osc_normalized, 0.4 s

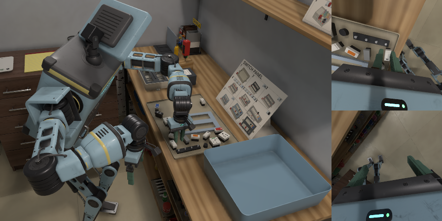R 401 -335 193, 0 0 -100, 0 -100 0, 110. L 513 -6 90, 0 0 -100, -84 -54 0, 20. Base. Camera 642 -1061 1027, -15 79 -59, 98 21 4

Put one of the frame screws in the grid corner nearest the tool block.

[0.000, 0.000, 0.000, 0.000, 0.000, 0.000, -1.00, 0.006, -0.038, -0.165, 0.005, 0.007, -0.027, 0.63, 0.000, 0.000, 0.000]
